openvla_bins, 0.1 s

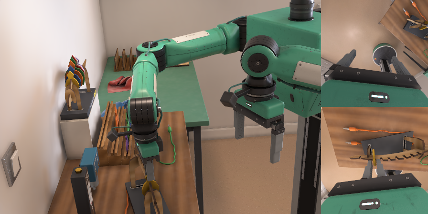R -32 196 1181, 8 90 43, -26 -40 88, 14. L 215 84 903, 7 90 44, -46 -36 81, 110. Camera 852, -7 -90 -43

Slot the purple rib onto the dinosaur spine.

128 125 127 128 128 128 32 128 128 128 128 128 128 255
